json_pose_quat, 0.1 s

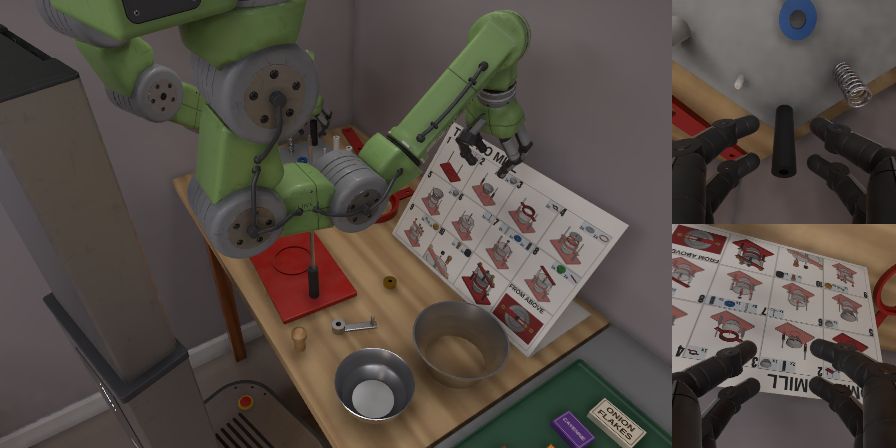R 525 -302 301, 31 0 -95, 0 100 0, 44, tips 18 -30 147, 18 30 147, -18 30 147, -18 -30 147. L 655 318 76, 33 19 -93, -49 87 0, 41, tips 18 29 146, 18 -29 147, -18 -29 146, -18 29 146. Base. Camera -223 -611 794, 55 52 -65, 69 -73 0
{"right": {"position": [0.525, -0.302, 0.301], "rotation": [0.157, -0.002, 0.988, 0.000], "gripper": 0.044, "thumb": [0.018, -0.030, 0.147], "index": [0.018, 0.030, 0.147], "middle": [-0.018, 0.030, 0.147], "ring": [-0.018, -0.030, 0.147]}, "left": {"position": [0.655, 0.318, 0.076], "rotation": [0.187, -0.250, 0.949, 0.050], "gripper": 0.041, "thumb": [0.018, 0.029, 0.146], "index": [0.018, -0.029, 0.147], "middle": [-0.018, -0.029, 0.146], "ring": [-0.018, 0.029, 0.146]}, "base": [0.000, 0.000, 0.000]}

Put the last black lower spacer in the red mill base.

{"right": {"position": [0.524, -0.302, 0.301]}, "left": {"position": [0.655, 0.318, 0.077], "gripper": 0.020, "thumb": [0.018, 0.018, 0.146], "index": [0.018, -0.017, 0.147], "middle": [-0.018, -0.019, 0.146], "ring": [-0.018, 0.017, 0.146]}}
